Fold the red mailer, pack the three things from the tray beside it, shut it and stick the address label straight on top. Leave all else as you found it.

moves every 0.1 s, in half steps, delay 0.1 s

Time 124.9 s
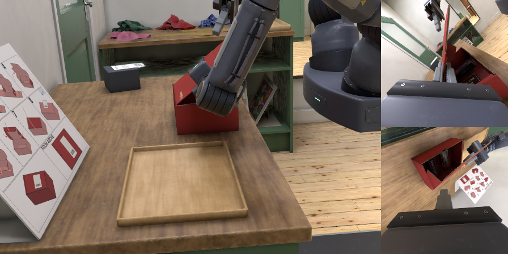C518 R515545606454567441499434425000e601455651 L506565555496501600560580502008e544496485

R511490403
R512504393
R512508395
R513510405
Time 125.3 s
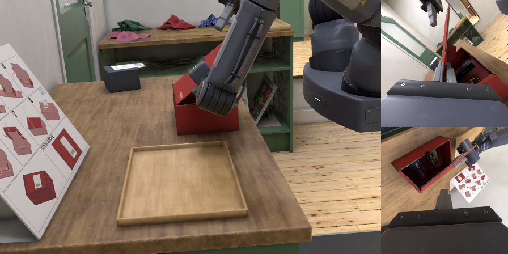C518 R517542587449566445498435424000e600455650 L506565555496501600560580502008e544496485

R513510417e459494456
R515510449e472498472
R515514477
R514516495
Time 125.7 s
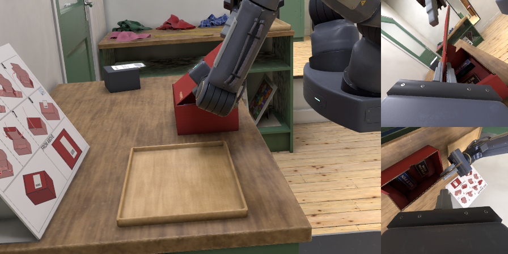C518 R519545570449566445498435424000e592453641 L506565555495501600560580502008e544496485

R514516495e500496472
R514514493e502496470
R514524495e499494456
R520542497e492494430
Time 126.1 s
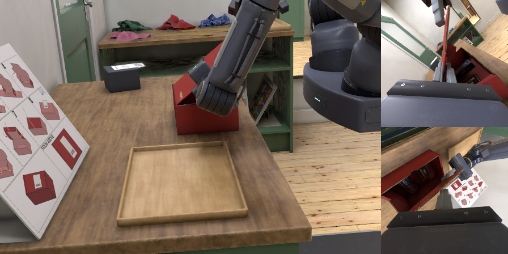C518 R522548568449566444498435424000e592452636 L506565555495501600560580502008e544496485

R520556497e481498409
R514564495e468506394
R504564494e454516392
R492564494e442526401
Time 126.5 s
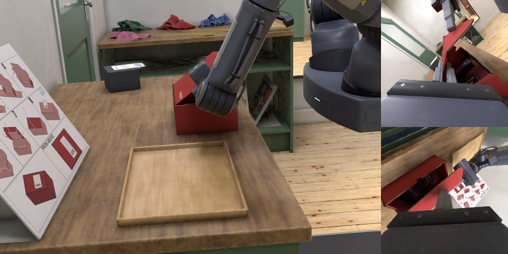C518 R525558567448565444499434425000e589452619 L506566555496502600559581501008e544496485

R478556499
R464550506
R465542512 L504496504502498502500
R483530511 L510504503503500510500e496506502
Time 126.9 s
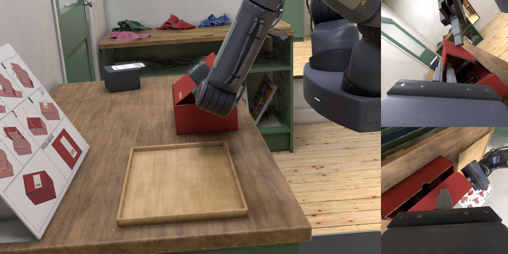C518 R520569567448565444499435424000e578458603 L506566555495502600559580501008e544496485

R500520506 L516512501501502518500
R508516504 L518516503499504522500
R510512503 L516518501499504522500
R510510503 L514520501499502520500
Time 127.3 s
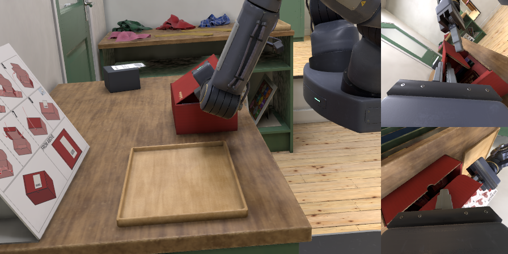C518 R518574568449566444499435424000e572461599 L508567555494502600550586502008e544496485

R512508501 L514520501499502520500
R512508501 L514518501499504520500
R510506501 L512514501501504516500
L508508502500502508500
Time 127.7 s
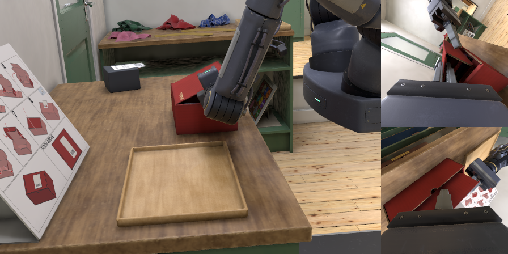C518 R521577569449566444499435424000e571463596 L509571555494502600537593501008e543499483

R502500500
hold
hold
hold
R510464505502496496500
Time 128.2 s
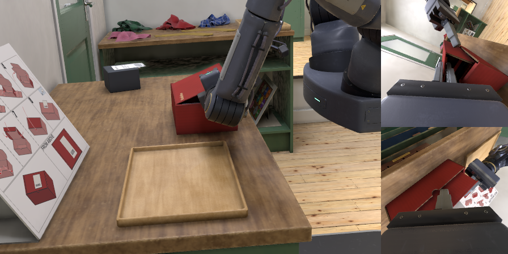C518 R522577569449566445499435424000e571463595 L509572555494502600534594501008e543500483

R519432513506492492500
R509434518508492492500
R493458514508492494500e522478605
R483470511508492494500e501494592
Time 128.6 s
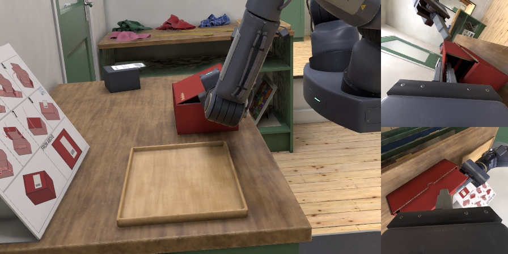C518 R524567571454570445499438422000e581455614 L510572555495501600534594500008e543500483

R475472511508494494500e496500576
R452482509508494496500e480506527
R434502506510492495500e460510472
R440524503510492493500e449516457 L502500500
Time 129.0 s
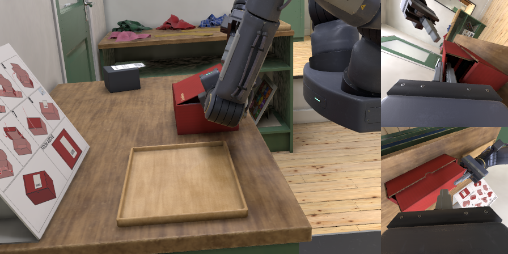C518 R517562573460574446501442419000e580454628 L510572555495501600534594500008e543500483

R466534504e452520471
R486528503
R498510502
hold
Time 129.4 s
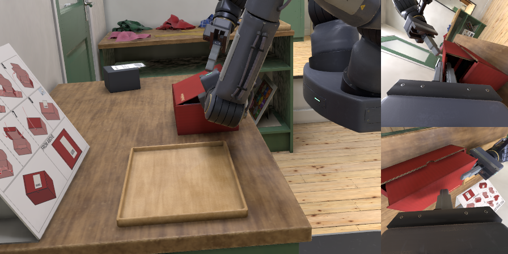C518 R508568574464578448502445416000e571458621 L510572555495501600534594500008e543500483

hold
L502498500500500502513
hold
hold
hold
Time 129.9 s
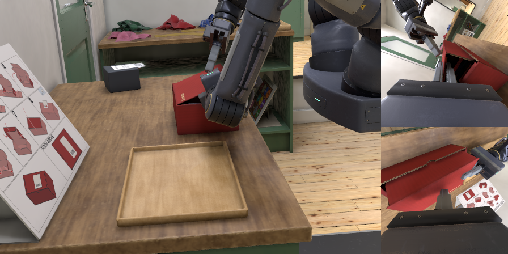C518 R508568574464578448502445416000e570458621 L510572555495502600534594500008e543500483

hold
hold
hold
L504498472
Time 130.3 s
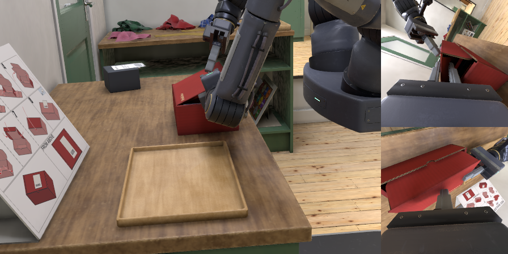C518 R508568574464578448502445416000e571458621 L510572555495501600533594500021e543500482

L506498432
R502500500 L509500403
L510500399
R506508500 L508500401
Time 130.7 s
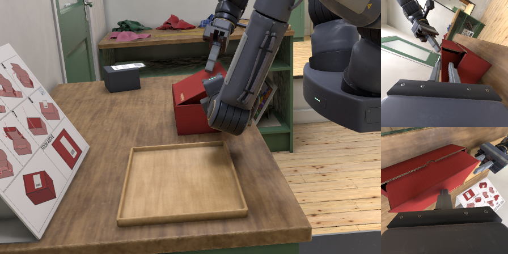C518 R508568574464578448502445416000e571458621 L511572540495502600533594500021e546500478

R510522501 L509498403e516510473
R512532501 L508498429
R510536501 L504498470
R508532502
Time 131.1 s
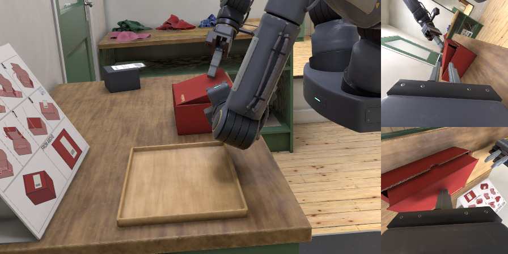C518 R509572574464578448502445416000e567459622 L513572523495502600533594500021e550501472

R506532502
R506526502
R504522502
R504514502
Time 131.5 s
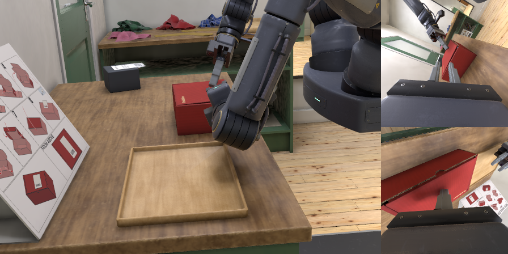C518 R510578574464578448502445416000e563462618 L512572523495501600533594500021e550501472

hold
R504488502
R504472502
R502450500
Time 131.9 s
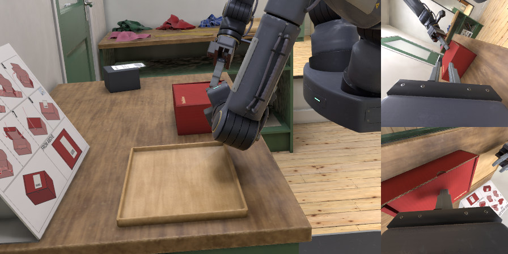C518 R510578574464578448502445416000e562462617 L512572523495501600533594500021e550501472

R500434502
R500446502
R502474502
hold
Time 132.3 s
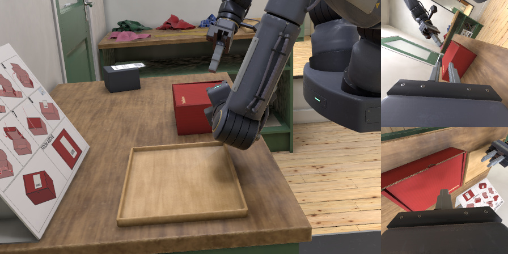C518 R510567574464578448502445416000e571458625 L513572523495501600533594500021e550501472

hold
R492500531510490507530 L499492510486504503480
R481502561519482517500 L495486520470506508500
R476500573523480519500 L493482524463506510500
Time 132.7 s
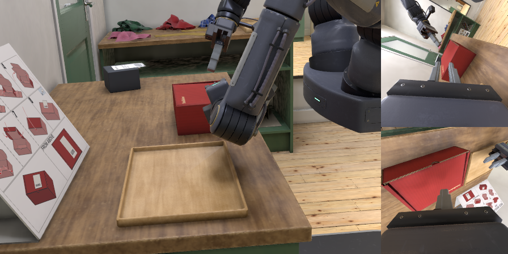C518 R509567578463579451508450414000e572457625 L512571524496508600532595493021e550500473

R476502571523480519500 L493484522463506510500
R474500572523478521500 L491484521463506510500
R476502571523478521500 L491484521463506510500
R476500571525478521500 L493482520463506510500
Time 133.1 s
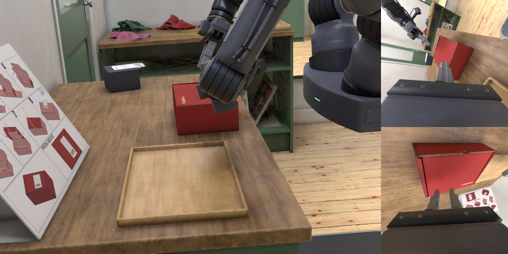C518 R503568593459581458528467410030e572457630 L510568529499534594524591467000e554486481

R476500571525478521500e497502518 L493482518463506510500
R474500572523480521500e497504522 L491482519465506510500
R474500572523480521500 L489480519463506510500
R476500571523480519500 L491482519463504510500
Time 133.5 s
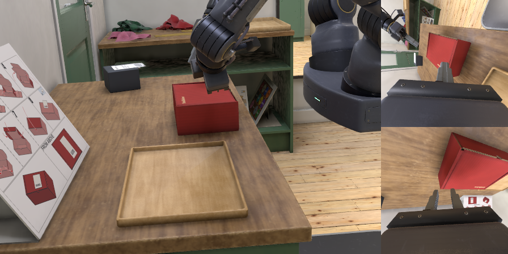C518 R497568608453581465546489412030e572458635 L508565532499558581516580442000e560474490

R476500569523478519500 L493480516465504510500
R474500572525478521500 L491480515465506510500
R474498572525478521500 L491482515465506510500
R476498569523480521500 L495488510476504507500
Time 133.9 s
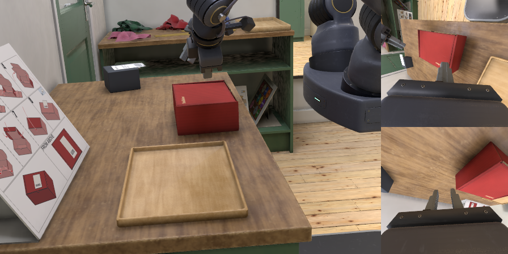C518 R492568623446579471560512420030e572460643 L505561536497578563508563423000e567466498

R476498569523480521500 L500494504
R476498567523478521500
R474498568523478521500e496516536
R476498569523478521500
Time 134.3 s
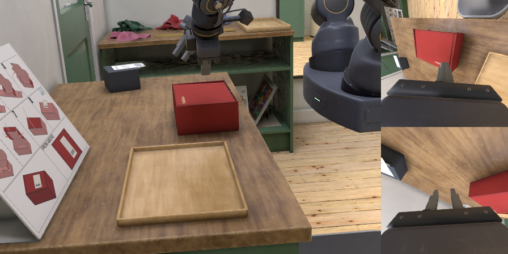C518 R486568638439575475568534435030e572463653 L505560537496582557506557418000e569464501

R476498567525478521500
R476498567525478521500
R476498563523480519500e499524546
R479498553519482517500e514534567
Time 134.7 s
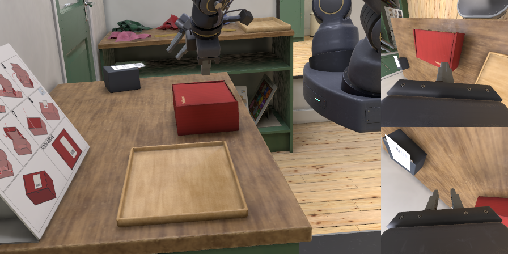C518 R480568652432570478570554454030e571467660 L505560537496582557506558418000e569464501

R485498547515486513500e524540577
R486496543513488513500e526538569
R483494547517486515500e524542565
R479496557521482519500e522550567
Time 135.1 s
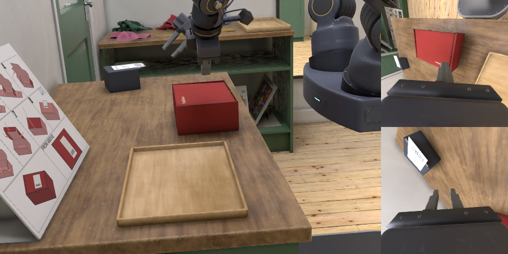C518 R476568662428565478569566468030e575474674 L505560537496582557506558418000e569464501

R478496565521480521500e522558567
R476496567523478521500e522562563
R474496568523478521500e521566559
R476496565523478521500e519572555
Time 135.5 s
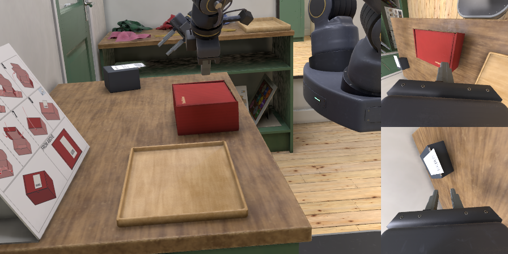C518 R471568676422558477562578491030e579485687 L505560537496582557506558418000e569464501

R476496565523478521500e517576551
R476496565523480521500e517584549
R485498549519486515500e512566535
R495500520508494508500e505532516
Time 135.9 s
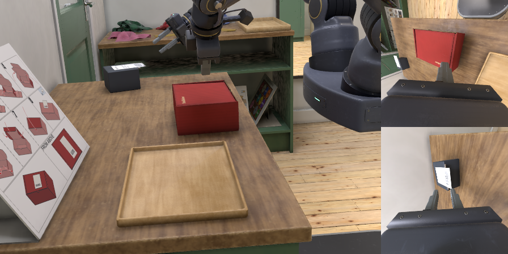C518 R466567690418551474550586513030e583501698 L505560537496582557506558418000e569464501

hold
R502498496
hold
hold
hold
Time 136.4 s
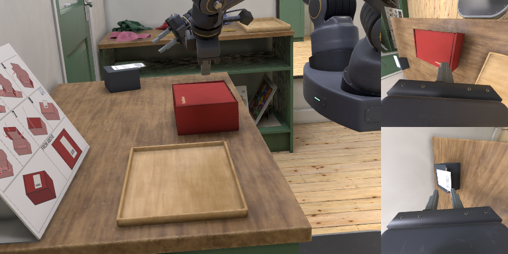C518 R465568692418550473548587515030e584505700 L505560537496582557506558418000e569463501

R504496496 L504500496
hold
hold
hold
R486526493497500510500
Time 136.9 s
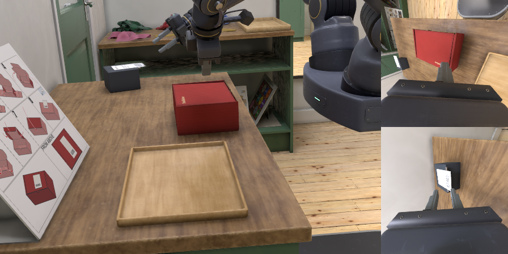C518 R465567691418550473548587515030e585505700 L505560537496582557506558418000e569463501

R471554488495500518500
R467558488495502518500
R467540488495502516500
R471522488e486572503 L502498498
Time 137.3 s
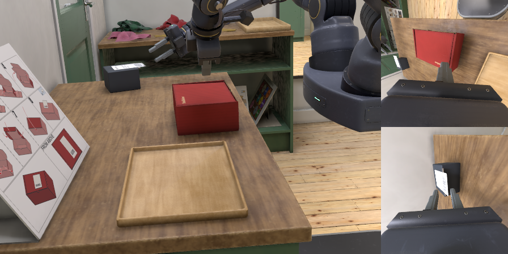C518 R460576690413541472539591513030e584523705 L505560537496582557506558418000e569463501

R473510488e478542497
R471504488 Le498500506
R473504489
R484502493
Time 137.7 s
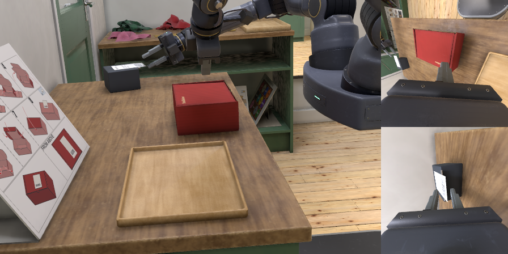C518 R454580687412537472536593511030e580534705 L505560537496582557505558418000e569463501

hold
hold
hold
R502498498500500500470
hold
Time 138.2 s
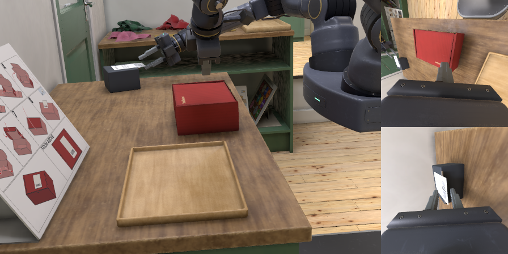C518 R451580687412538472536593511030e578535704 L505560537496582557506558418000e569463502

hold
hold
hold
hold
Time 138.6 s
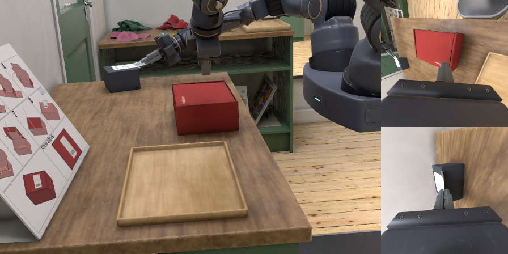C518 R451579687411537472535593511001e578535704 L505560537496582557506558418000e569463502

R504506500
R506490500e504494502
R508472500e504484502
R514452501
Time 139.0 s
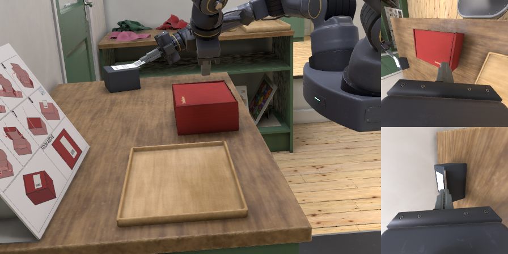C518 R451578687411537472535593511000e579535704 L505560537496582557506558418000e569463502

R520444505
R528438506
R539440510
R553444513
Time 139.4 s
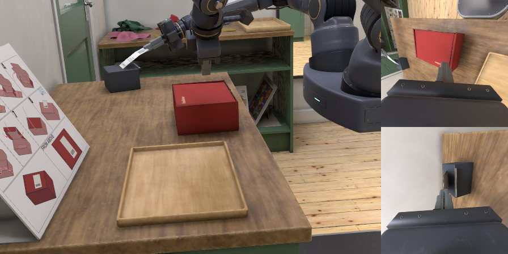C518 R456566688412538472536593511000e583527705 L505560537496582557506558418000e569464502

R567450518
R575458512
R576468498
R564480470
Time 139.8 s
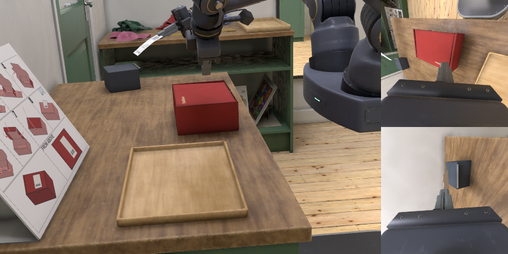C518 R470557691412538472536593511000e597518706 L505560537496582557506558418000e569464502

R551488441500504502500
R535496418500506502500
R531500404500506502500
R530502400500504500500
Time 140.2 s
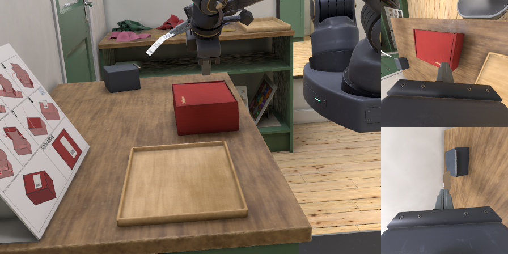C518 R480555678410537475536593510000e606510704 L505560537496582557506558418000e569464502

R530502398500504500500
R530502396500504502500
R530502398500506502500
R530502398500506500500e448452471
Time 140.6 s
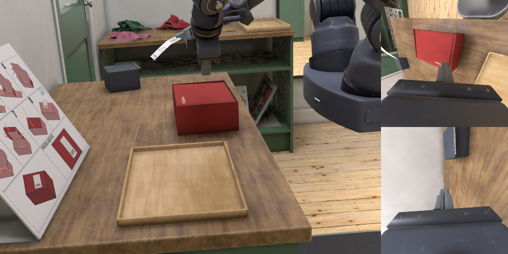C518 R486556657409536478535593509000e603499700 L505560537496582557506558418000e569464502

R530502398500504500500e438462471
R530502398500504500500e430474474
R528502402500506500500
R528504400500506502500
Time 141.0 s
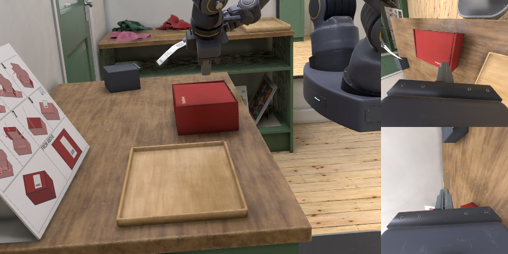C518 R492557635408536482535593507000e590490694 L505560537496582557506558418000e569463502

R530502398500506502500e392514468
R530502400500506500500e384528463
R530502402500506500500e375538447
R528502400500506502500
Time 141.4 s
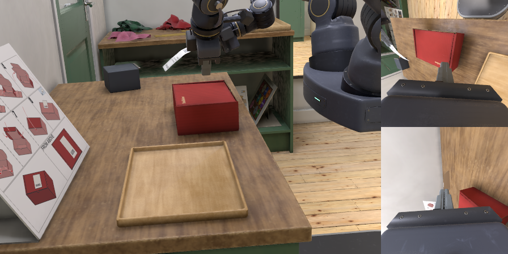C518 R499558614408535486535594505000e568493687 L505560537496582557506558418000e569463502

R528504400500506502500e372520391
R530502400500506500500e385518372
R530500400500506500500e400524365
R532502398500506500500e421508346
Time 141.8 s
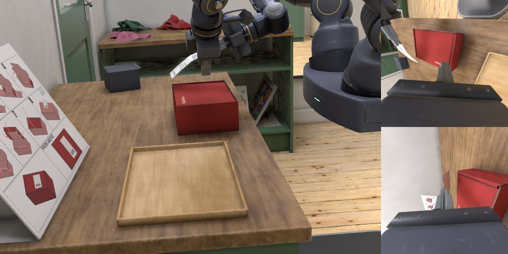C518 R505559593407535490535594504000e541498666 L505560536496582557506558418000e569463502

R529502406500506502500e453484344
R519500441e482482401
hold
R502498500
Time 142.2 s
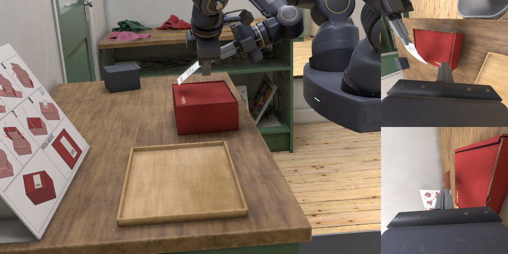C518 R509559577406534493534594503000e530498637 L505560536496582558506558419000e569463502

hold
R502502500
R506522502e495504482
R508542502e490510463 L500500508
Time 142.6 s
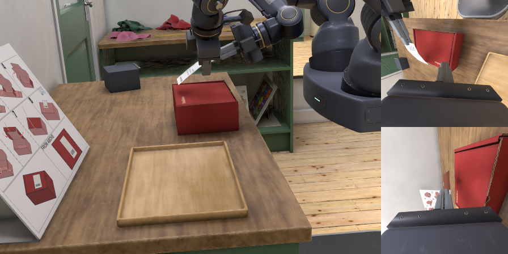C518 R509560577406534493534594503000e530498637 L505560536496582558506558418000e569463502

R510544501 L490506541498500500500
R510538501 L478512577494500500500
R510532503e492518470 L471516596494500498500
R512530503500502500500e496508462 L470516600494500500500
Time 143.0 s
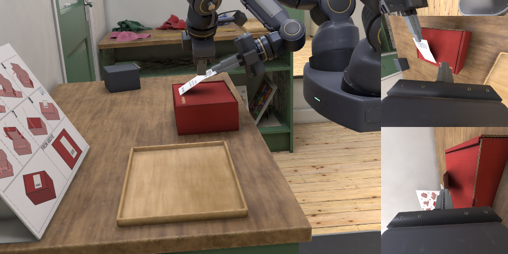C518 R511569577406534493534594503000e527502630 L502562547496583555506556417000e566464505

R512528501e496510462 L471514596494498500500
R512528501e496510466 L473516596494498500500
R510526501e496508470 L475524588494500500500
R510524499e496510472 L478536575496500500500
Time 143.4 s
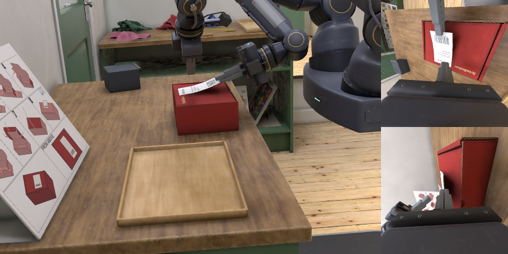C518 R513576577406534494534594502000e526504622 L495566568497586552506552415000e558467518

R506514500e497506484 L487554545
R504504500 L497568518
L502556502
L502538498
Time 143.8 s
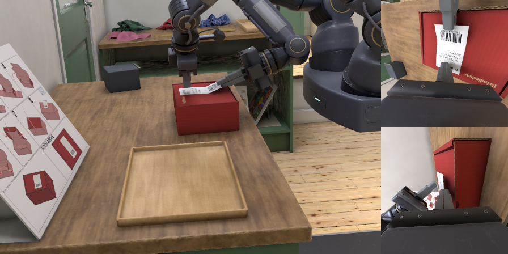C518 R514578577406534494534594502000e525505618 L493578576497586550507551414000e550474525

L502518498
L502516498498500500500
hold
hold
R500500500500500500500
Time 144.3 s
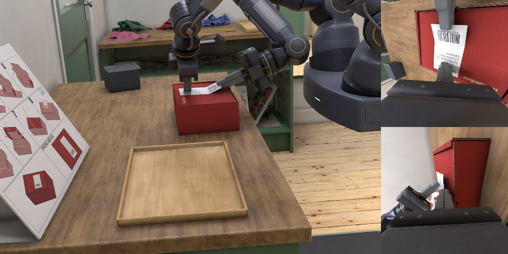C518 R514578577406535494534594503000e525505618 L493580576496586551506551414000e548476525

hold
hold
hold
R502498500500500500510
